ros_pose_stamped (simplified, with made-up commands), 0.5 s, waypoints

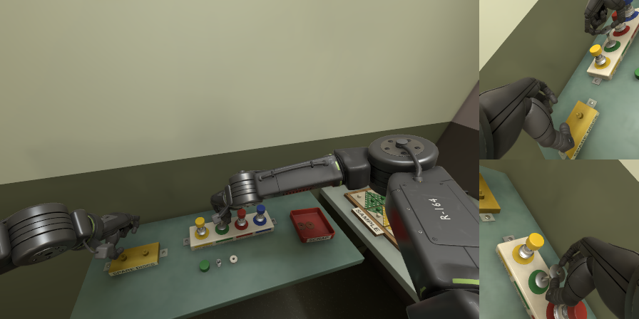R 519 -71 845, 0 0 -100, 92 38 0, 14, tips 14 21 91, 14 57 92, 5 37 55, -8 35 49, -18 34 44. L 471 167 886, 0 0 -100, -92 40 0, 24, tips 13 -14 91, 14 -65 92, 5 -37 62, -8 -34 55, -18 -32 50. Base. Camera 139 -23 1316, 79 -22 -56, -27 -96 0
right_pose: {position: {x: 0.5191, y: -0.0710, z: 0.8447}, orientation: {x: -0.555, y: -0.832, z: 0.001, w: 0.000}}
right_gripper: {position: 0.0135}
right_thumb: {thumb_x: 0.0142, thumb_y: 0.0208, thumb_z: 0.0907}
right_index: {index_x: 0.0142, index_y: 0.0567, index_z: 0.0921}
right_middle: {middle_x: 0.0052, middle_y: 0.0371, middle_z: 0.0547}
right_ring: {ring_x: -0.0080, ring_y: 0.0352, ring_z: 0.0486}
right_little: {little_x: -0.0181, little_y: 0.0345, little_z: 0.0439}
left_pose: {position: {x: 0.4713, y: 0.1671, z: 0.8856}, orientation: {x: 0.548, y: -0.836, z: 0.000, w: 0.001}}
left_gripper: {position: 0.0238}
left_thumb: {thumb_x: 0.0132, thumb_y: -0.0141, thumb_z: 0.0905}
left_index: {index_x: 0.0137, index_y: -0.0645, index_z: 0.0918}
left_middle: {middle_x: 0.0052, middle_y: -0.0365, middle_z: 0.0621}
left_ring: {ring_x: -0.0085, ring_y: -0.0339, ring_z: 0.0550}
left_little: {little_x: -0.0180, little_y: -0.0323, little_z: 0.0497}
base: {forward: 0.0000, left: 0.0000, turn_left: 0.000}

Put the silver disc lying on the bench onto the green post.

right_pose: {position: {x: 0.5203, y: -0.0707, z: 0.8390}, orientation: {x: -0.555, y: -0.832, z: 0.000, w: -0.001}}
right_gripper: {position: 0.0000}
right_thumb: {thumb_x: 0.0141, thumb_y: 0.0230, thumb_z: 0.0895}
right_index: {index_x: 0.0147, index_y: 0.0514, index_z: 0.0901}
right_middle: {middle_x: 0.0051, middle_y: 0.0371, middle_z: 0.0546}
right_ring: {ring_x: -0.0081, ring_y: 0.0346, ring_z: 0.0491}
right_little: {little_x: -0.0177, little_y: 0.0337, little_z: 0.0444}
left_pose: {position: {x: 0.4714, y: 0.1671, z: 0.8854}, orientation: {x: 0.548, y: -0.836, z: 0.000, w: 0.001}}
left_gripper: {position: 0.0244}
left_thumb: {thumb_x: 0.0132, thumb_y: -0.0141, thumb_z: 0.0906}
left_index: {index_x: 0.0135, index_y: -0.0648, index_z: 0.0917}
left_middle: {middle_x: 0.0052, middle_y: -0.0366, middle_z: 0.0622}
left_ring: {ring_x: -0.0085, ring_y: -0.0341, ring_z: 0.0550}
left_little: {little_x: -0.0176, little_y: -0.0324, little_z: 0.0492}
